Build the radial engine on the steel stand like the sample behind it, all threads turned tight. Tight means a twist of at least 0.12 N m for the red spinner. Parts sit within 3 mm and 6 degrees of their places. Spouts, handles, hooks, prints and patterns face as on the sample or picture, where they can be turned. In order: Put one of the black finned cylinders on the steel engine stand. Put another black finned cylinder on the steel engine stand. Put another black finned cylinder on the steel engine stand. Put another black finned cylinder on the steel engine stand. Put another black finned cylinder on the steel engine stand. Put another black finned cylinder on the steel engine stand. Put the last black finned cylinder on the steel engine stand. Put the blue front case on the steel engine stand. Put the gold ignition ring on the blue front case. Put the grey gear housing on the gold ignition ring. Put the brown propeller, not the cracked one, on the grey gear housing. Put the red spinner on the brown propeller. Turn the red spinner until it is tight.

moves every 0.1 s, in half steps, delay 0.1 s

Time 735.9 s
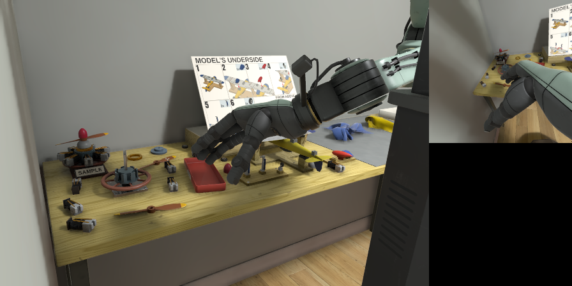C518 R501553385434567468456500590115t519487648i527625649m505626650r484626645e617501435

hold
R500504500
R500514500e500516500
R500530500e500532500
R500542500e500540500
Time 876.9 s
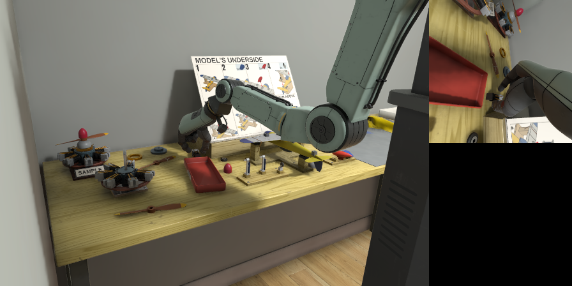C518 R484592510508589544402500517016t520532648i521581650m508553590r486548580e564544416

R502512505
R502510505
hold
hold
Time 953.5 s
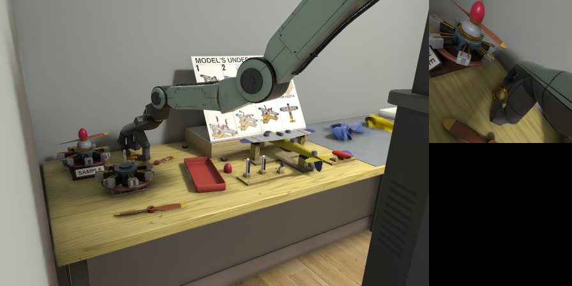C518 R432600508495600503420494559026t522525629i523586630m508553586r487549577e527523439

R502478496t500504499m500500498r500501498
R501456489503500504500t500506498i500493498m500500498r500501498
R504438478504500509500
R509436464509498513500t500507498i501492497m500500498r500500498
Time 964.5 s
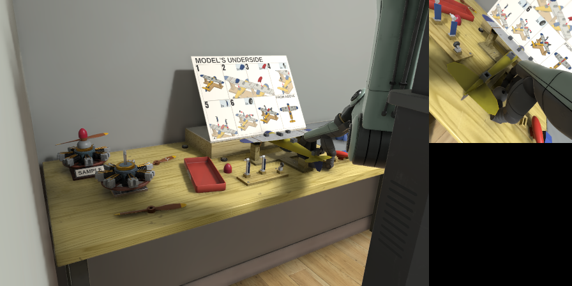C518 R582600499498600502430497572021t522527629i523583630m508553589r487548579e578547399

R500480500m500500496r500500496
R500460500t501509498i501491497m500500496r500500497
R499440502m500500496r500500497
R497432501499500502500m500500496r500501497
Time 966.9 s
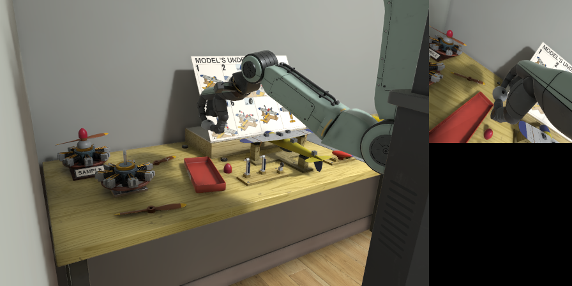C518 R493564481481596519449474582020t522529629i523582630m508554576r486551567e583546393

R408500456492506503500
R409500454491506500500
R407502453490504497500
R409504450489506495500
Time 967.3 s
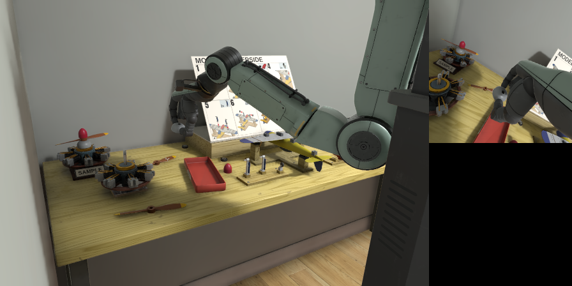C518 R472565471481597514453479586020t522529629i523582630m508554576r486551567e574547401

R410506448488506492500
R412508447488506487500
R415510446489508486500
R428512453491506487500
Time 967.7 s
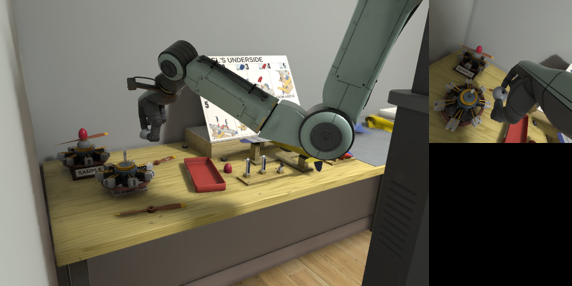C518 R453566460490599507457489590020t522529629i523582630m508554576r486551567e555544406

R441516461494504490500
R463518475496502494500
R485518490
R498512499
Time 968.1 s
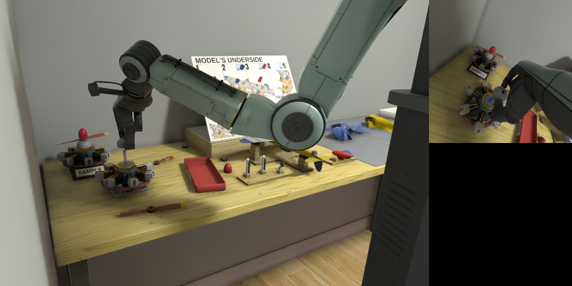C518 R442570452497600503459495591020t522529629i523582630m508554576r486551567e541539407

R502504501499500502500
hold
R500500500
hold
hold
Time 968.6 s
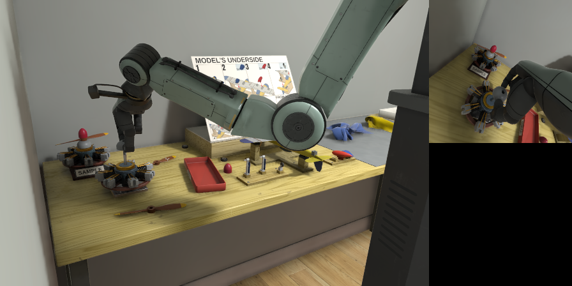C518 R442571452496600503460496591020t522529629i523582630m508554576r486551567e541540407

hold
R500502500498500499500
R500504500497500496500
R500504500497500496500
R500502500497500496500
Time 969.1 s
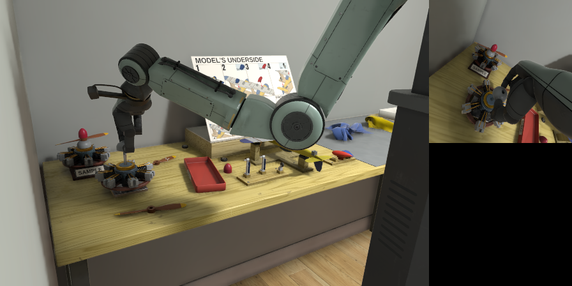C518 R442572452498600502459498591020t522529629i523582630m508554576r486551567e540539407

R500504500
R500508500
R500510500
R500510500t502509496i501492498
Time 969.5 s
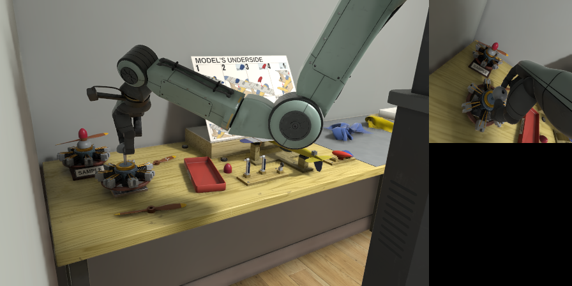C518 R442573452499600501459499591020t522529629i523582630m508554576r486551567e540539407

R500510500
R500510500
R500510500
R500510500
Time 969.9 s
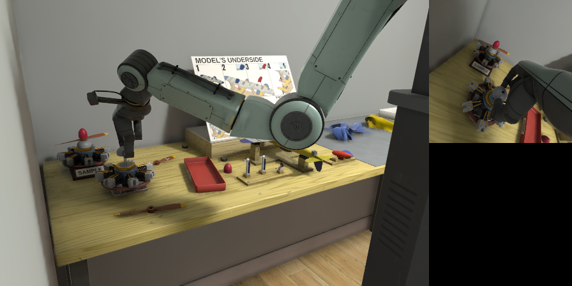C518 R442576452499600501459499591020t523529629i523582631m508554576r486551567e540539407

R500510500
R500512500
R500512500
R500510500
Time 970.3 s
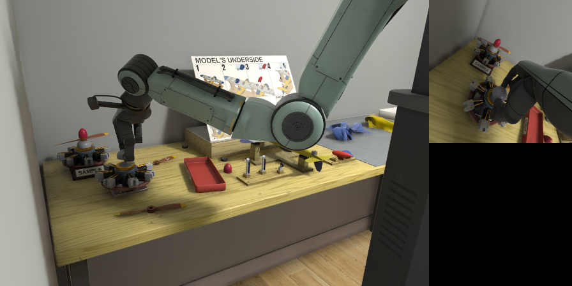C518 R442578452499600501459499591020t523529629i523582631m508554576r486551567e541539407

R499510502
R499510502
R500510500
R500512500
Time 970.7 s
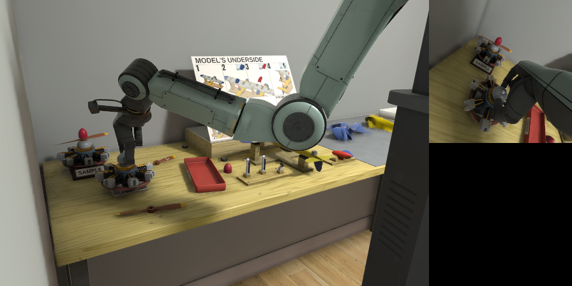C518 R442580452499600501459499591020t523529629i523582631m508554576r486551567e541540407

R499512502
R499510502
R500506500
hold
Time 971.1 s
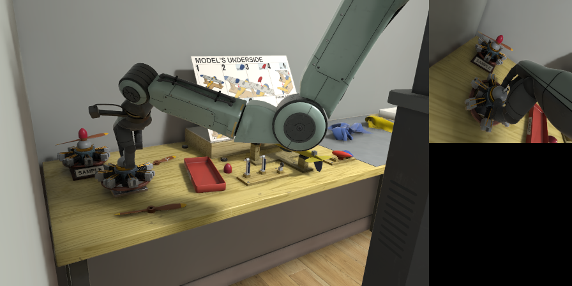C518 R442583452499600501459499591020t523529629i523582631m508554576r486551567e541540407

hold
Rt500505498i501494498
Rt500501500i500499500
Rt500499500i500501500
hold
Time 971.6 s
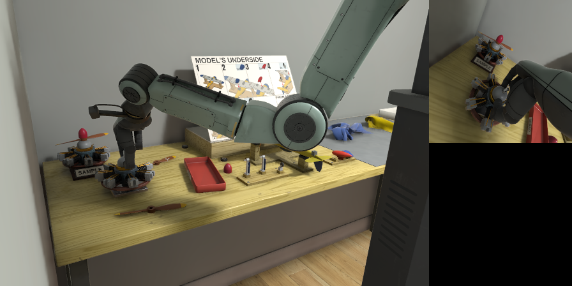C518 R442583452499600501459499591020t523529629i523583631m508554576r486551567e542540407

Rt500499500i500501500
Rt500499500i500501500
Rt500497500i500502500
Ri499502500
Rm500500501r500500501
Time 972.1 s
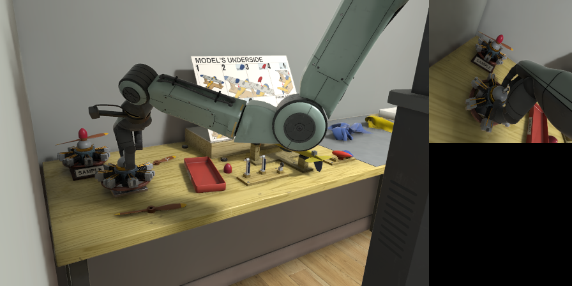C518 R442583452499600501459499591024t523526629i523585631m508554576r486551567e541540407

Rt500501500i500501500m500499506r500498506
R500496500m500498509r500499506
R503488499t499501500m500498509r500499507
R516482499499504502500m500500507r500499506
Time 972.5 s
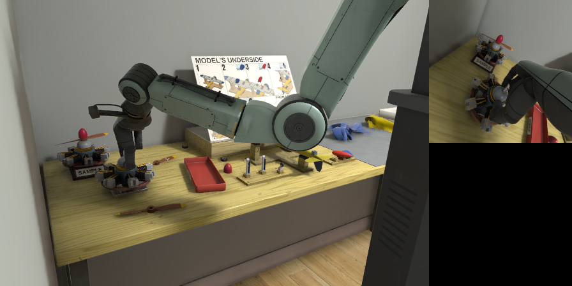C518 R442582452499600501459499591024t523526629i522587631m508552583r487550573e541540407

R542484496499510506500r500499505
R568488489500514509500r500499503
R587494474501518512500m500500501
R587504456500522513500m500500501r500500501
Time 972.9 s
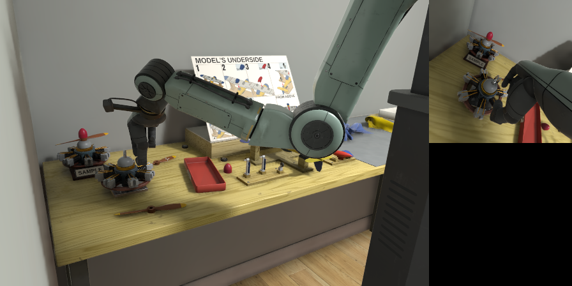C518 R450579451495600501466498594024t522526629i522587631m508553589r487549579e550543405

R573516434498522513500
R548526417498522513500
R522538411498522513500
R502546416497518510500
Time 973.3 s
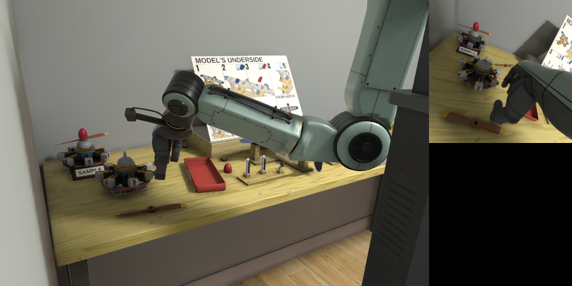C518 R466583435483598503484495599024t522526629i522587631m508553589r487549580e568546399

R494550432496514507500
R492546453497510505500
R495534475498504504500
R498520490
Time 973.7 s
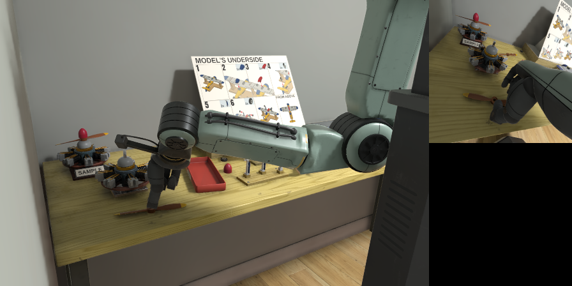C518 R465593422477597504494495600024t522526629i522587631m508553589r487549580e569546398

R501510498497500501500
hold
R500500500500500500500
hold
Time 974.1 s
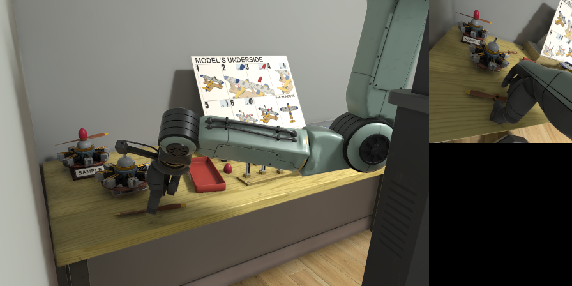C518 R464595421477597503495496600024t522526629i522587631m508553589r487549580e569546398

hold
Rt500501500i500499500
Rt500505500i500495500
hold
Ri501495500
Ri500496500
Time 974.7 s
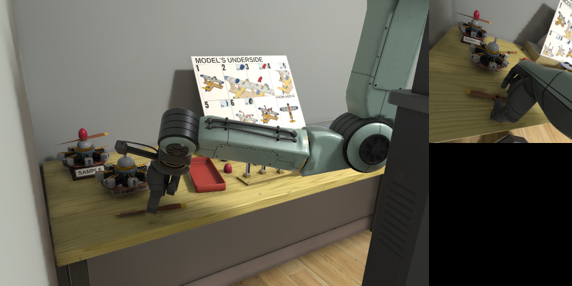C518 R464595421477597503495496600018t522530629i523583631m508553589r487549580e569546398

Rt500501500
Rt500502500i500499500
Rt500500499i500498499
Ri500500499
R498506499498500499500t500501500
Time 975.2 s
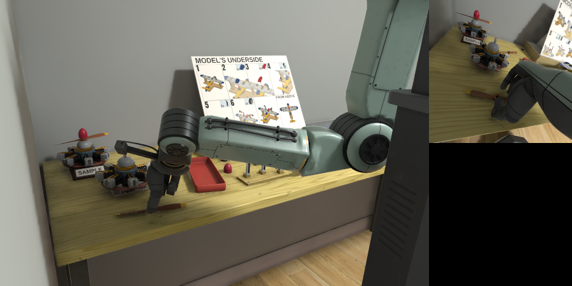C518 R464595421477597503495496600014t522533629i523579631m508553589r487549580e569546398

R498512499497498496500i500501500
R496516500
R496516500499498497500
R498514499
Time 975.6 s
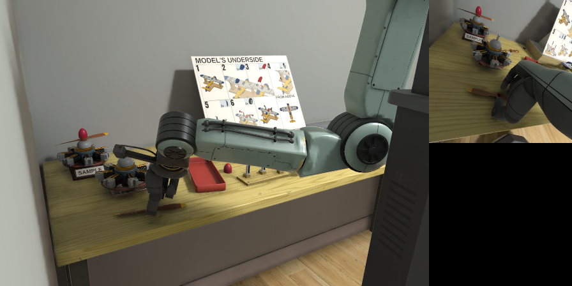C518 R464598421479598501493497600013t522533629i523579630m508553589r487549580e568546398

R498514499
hold
hold
R500500500
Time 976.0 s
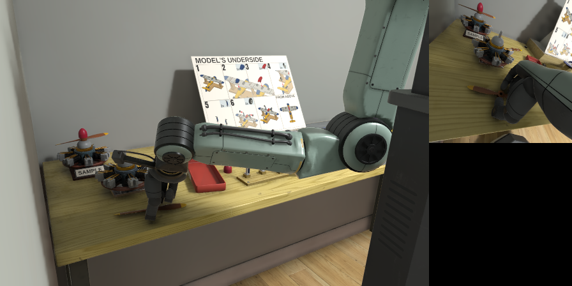C518 R463600421479598501493497600013t522533629i523579630m508553589r487549580e567546397

hold
Rt500501500
Rt500504500i500496501
Rt500505500
Ri501495500
Ri501494500
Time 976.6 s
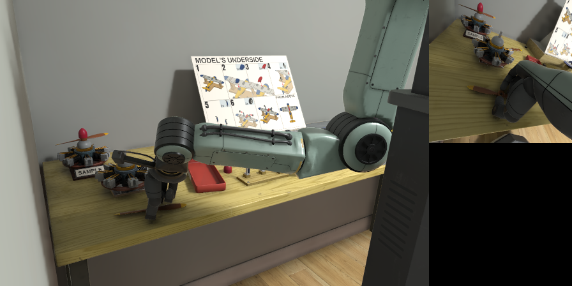C518 R463600421479598501493497600008t522537629i523576631m508553589r487549580e567546397

Ri501495500
Rt500497499i500499499
Rt500500498i500499498m500500499r500500499
Rt500503498i500497498m500500496r500500496
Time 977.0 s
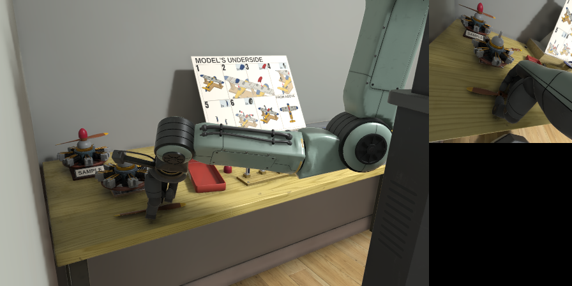C518 R463600421479598501493497600007t522536629i524572631m508553589r487549580e567546397

Rt501505498i501496498
Rm500500496r500500496
Rt501505499i501495498m500500496r500500497
Rm500500496r500500497
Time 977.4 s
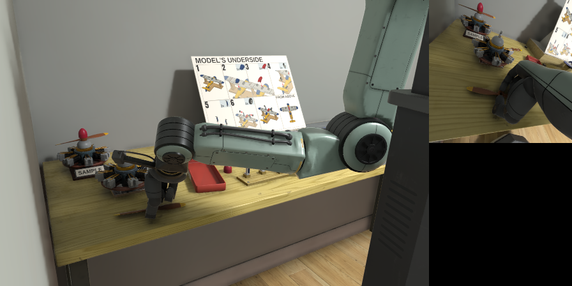C518 R463600421479598501493497600005t523538628i525571630m508553585r487549575e567546397

Ri500494498m500500496r500501497
Rt500505498i501494498m500500496r500501497
Rm500500496r500501497
hold
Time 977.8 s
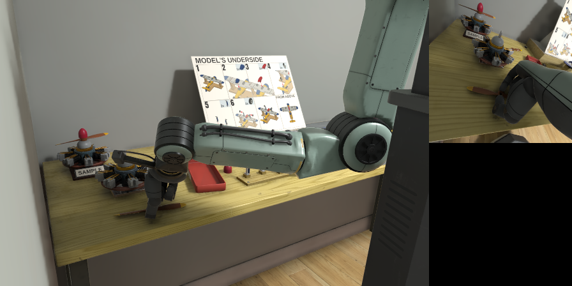C518 R463600421479598501493497600005t523538628i524571630m508553580r487550571e567546397

R500492500i501494497m500501497r500501497
R502482501
R500464504501500503500
R496446509501498503500
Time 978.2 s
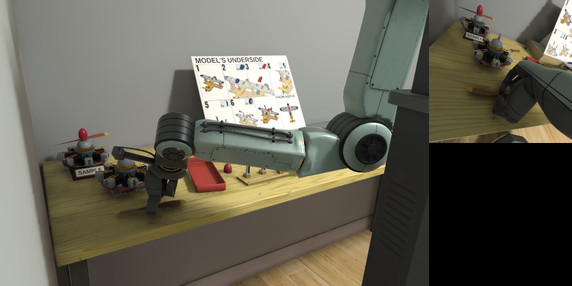C518 R463598421479598501493497600005t522538628i524571631m508554576r486551568e568546398

R489430517504490506500
R483422525507484513500
R476426535511482514500
R469434545513478513500
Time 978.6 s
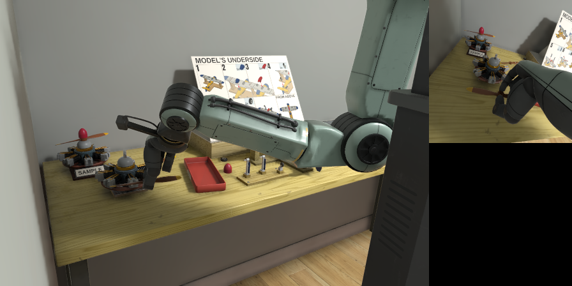C518 R461583425474596502486494599005t522538628i524571631m508554576r486551567e569546398

R461444555513476509500
R453454562512476504500
R451468563507474499500
R453482563503472495500
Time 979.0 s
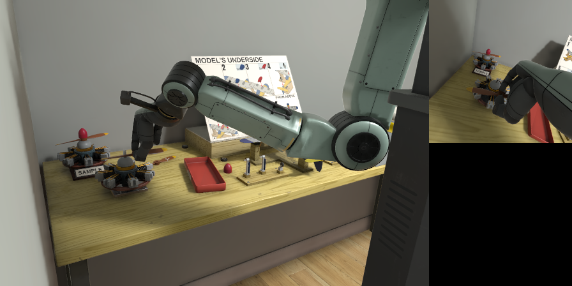C518 R451570438467594505467484593005t522538628i524571631m508554576r486551567e567546399

R458490557498474490500
R465496547493476487500
R473504536488480487500
R480506526489484490500
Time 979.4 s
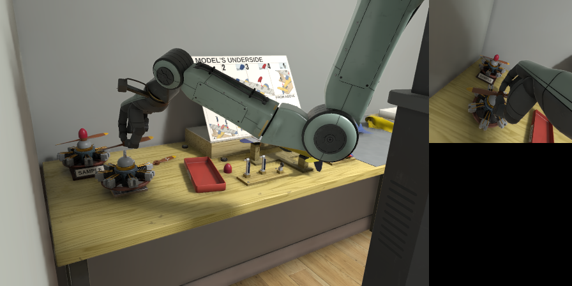C518 R443568448474597498450489586005t522538628i524571631m508554576r486551567e556544404

R489510517494492495500
R496516507498498499500
R500512500
hold
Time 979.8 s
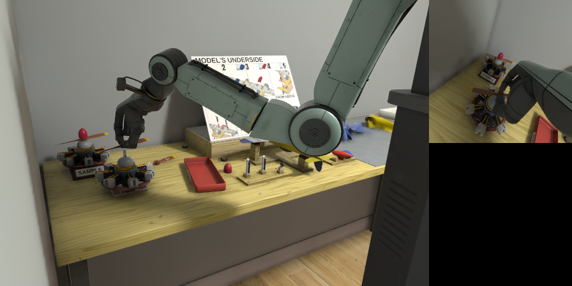C518 R441571452479597490443496582005t522538628i524571631m508554576r486551567e551543408

R500500500
hold
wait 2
R500500500498502499500
R500504500499504497500
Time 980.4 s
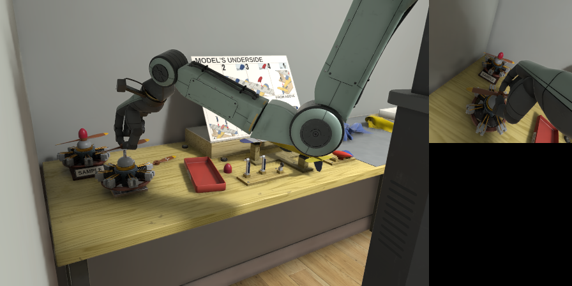C518 R441571452479597491444496582005t522538628i524571631m508554576r486551567e551543408

R500504500500506496500
R500504500498506495500
R500506500499504497500
R500508500
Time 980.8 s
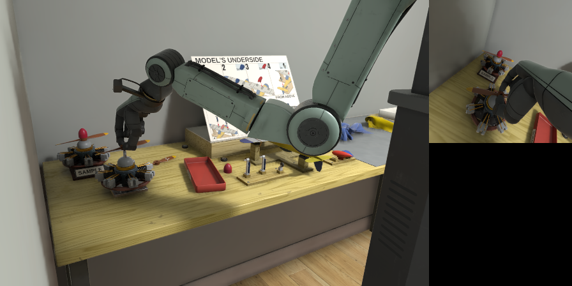C518 R441572452481598490447498585005t522538628i524571631m508554576r486551567e549542408

R500510500
R500510500
R500510500
R500510500
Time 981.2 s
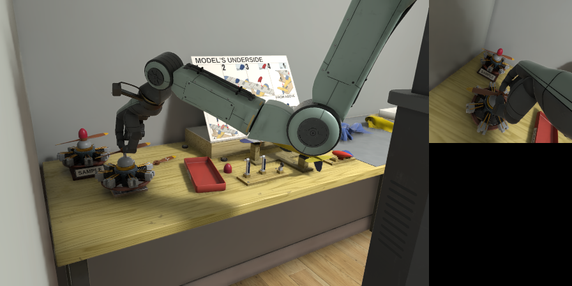C518 R441574452482598491447498585005t522538628i524571631m508554576r486551567e550542408

R500510500
R500510500
R500510500
R500510500
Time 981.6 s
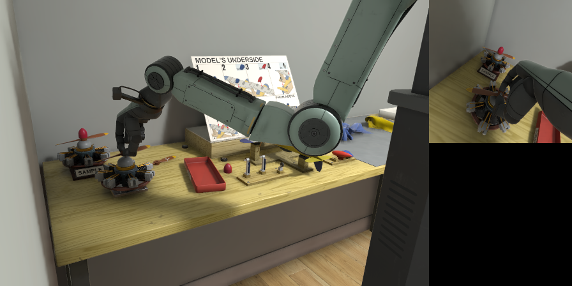C518 R441576452482598491447498585005t522538628i524571631m508554576r486551567e550543408

R500506500
hold
hold
Rt500503499i500496498r500501500
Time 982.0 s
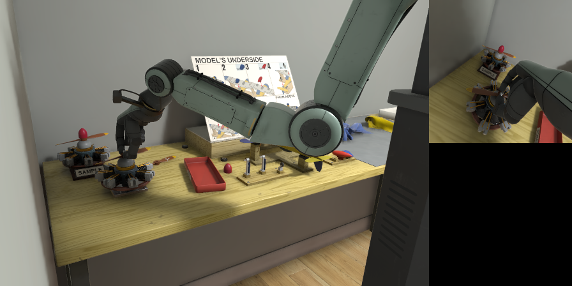C518 R441578452481598491447498585005t522538628i524571631m508554576r486551567e550543407

Rt500501500i500499500r500501500
Rt500499500i500501500r500499500
Rr500499500
Rt500499500i500501500
Rt500498500i500501500
Rt500495500i500504500
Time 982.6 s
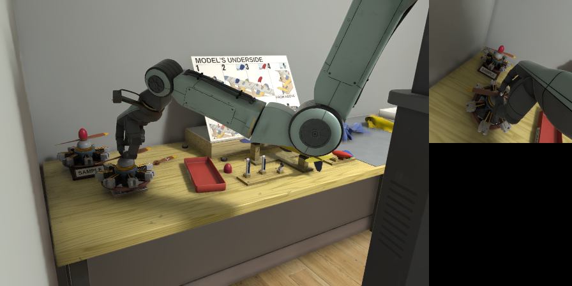C518 R441578452482598491447498585007t522536628i524572631m508554576r487551567e550543407

Rt500493501i499508500m500499506r500499505
Rt500497500m500498509r500498507
Rm500498509r500498509
Rt500502500m500500507r500499507
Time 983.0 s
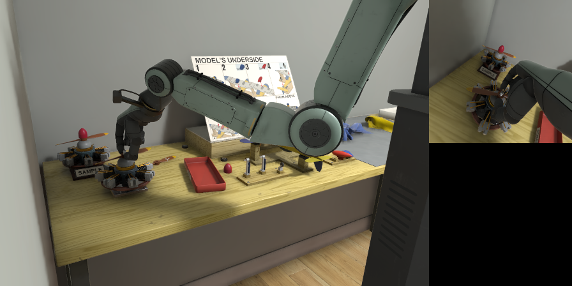C518 R441578452482598491447498585016t522530629i523579631m508552581r487549572e550543407

Rm500501505
R500498500r500500502
R503490499r500500501
R510482503502504501500
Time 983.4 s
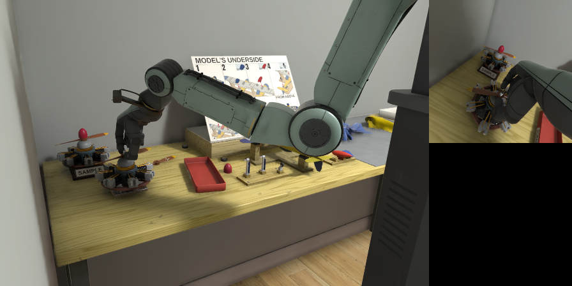C518 R441577452482598491447498585015t522532629i523580631m508553589r487548579e550543407

R524484510504510504500
R539490515509516509500m500500501
R553492520513522511500
R563496522513526511500
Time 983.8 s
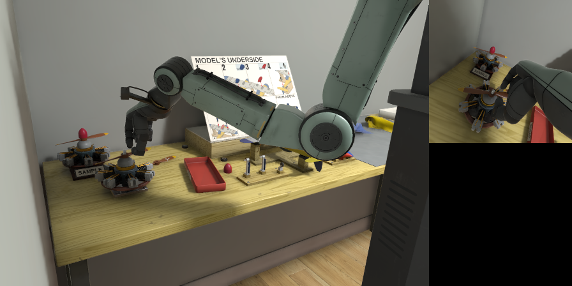C518 R447574455476597497456492589015t522532629i523580631m508553589r487548579e555544406

R572500527510528512500
R578502532509528509500
R583502535506528505500
R585504536501528503500
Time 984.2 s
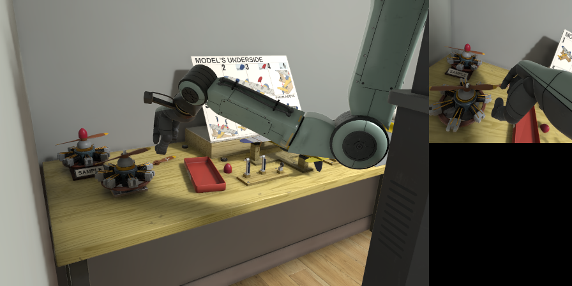C518 R463574462470595510476482596015t522532629i523580631m508553590r487548579e569546401

R586508539500526500500
R586512539498526499500
R584516538498526499500
R582518537496526498500
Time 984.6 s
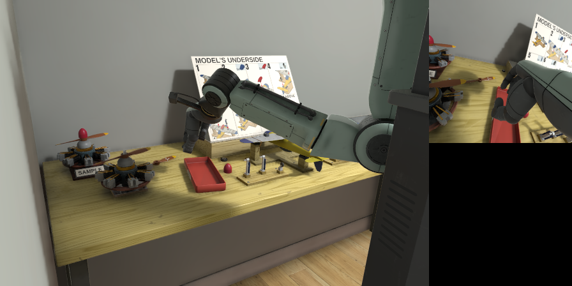C518 R482576470471594515496483598015t522532629i523580631m508553590r487548579e580547397

R580522536491526496500
R576526536487526496500
R568532534485526495500
R557536529487524496500
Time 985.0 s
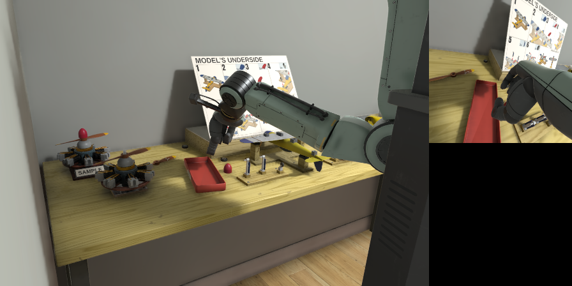C518 R498580477475596514513489599015t522532629i523580631m508553590r487548579e584546394

R545538522488520496500
R532536516492514498500
R518528509496508498500
R510518503
